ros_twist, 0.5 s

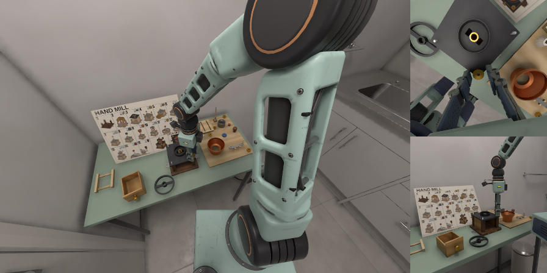R 358 196 121, 1 0 -100, 96 -28 1, 36. Base. Camera -3 135 690, 64 0 -77, 0 -100 0

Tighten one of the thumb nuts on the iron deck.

twist: {linear: {x: -0.003, y: 0.000, z: -0.001}, angular: {x: -0.02, y: 0.00, z: 2.09}}
gripper: {position: 0.036}
cmd_vel: {linear: {x: 0.000, y: 0.000}, angular: {z: 0.000}}
